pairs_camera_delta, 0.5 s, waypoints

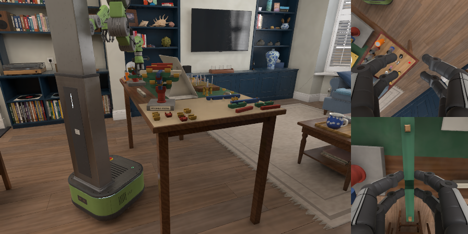R -294 -350 1717, 2 94 33, 39 30 -87, 13, tips 18 -15 146, 18 14 146, -18 14 146, -18 -15 146. L -628 -713 1941, 1 94 33, -86 -16 49, 43, tips 18 29 146, 18 -30 146, -18 -29 147, -18 29 146. Base. Camera 1158, -1 -94 -33

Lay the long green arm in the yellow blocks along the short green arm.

R: position x=-31 y=-104 z=+27 rotation rx=-0.7 ry=-0.7 rz=+0.5 grip=-13 thumb thumb_x=+0 thumb_y=+9 thumb_z=-3 index index_x=+0 index_y=-13 index_z=-5 middle middle_x=+0 middle_y=-13 middle_z=-5 ring ring_x=+0 ring_y=+13 ring_z=-5 | L: position x=+1 y=+0 z=+0 rotation rx=+0.0 ry=+0.0 rz=+0.0 grip=+1 thumb thumb_x=+0 thumb_y=+1 thumb_z=+0 index index_x=+0 index_y=-1 index_z=+0 middle middle_x=+0 middle_y=+1 middle_z=-1 ring ring_x=+0 ring_y=-1 ring_z=+0 | base forward=+0 left=+0 turn_left=+0.0
